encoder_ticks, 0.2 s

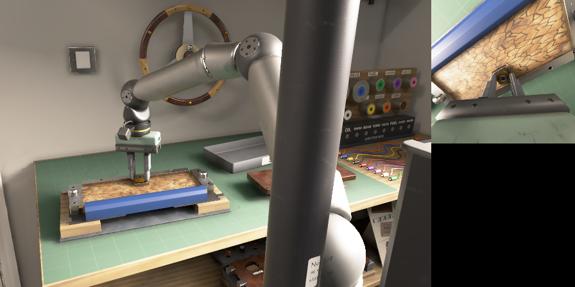R joints 18 46 47 83 -35 67 -114, 620 112 924, 0 0 -100, 53 85 0, 29. Torso joints 467. Base. Camera -284 346 1333, 84 -43 -32, -45 -89 2
2254,2572,2587,2990,1648,2806,754,29,467,0,0,2048

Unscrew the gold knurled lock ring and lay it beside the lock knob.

2272,2588,2624,2990,1617,2819,580,0,467,0,0,2048
